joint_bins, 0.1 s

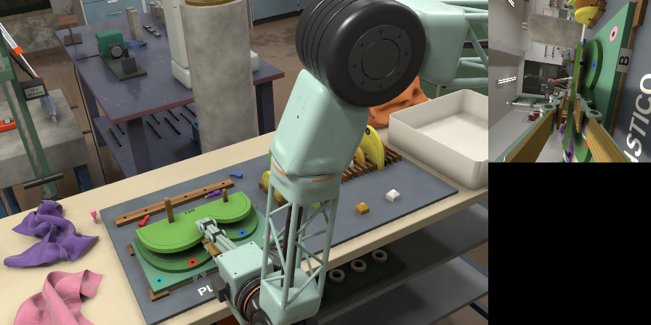R joints -55 76 96 78 -84 82, 769 490 73, 92 -38 -8, -8 3 -100, 20. Torso joints 240. Camera 116 1029 751, 59 -62 -52, -75 -65 -9

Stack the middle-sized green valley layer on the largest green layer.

128 127 129 129 130 128 29 128
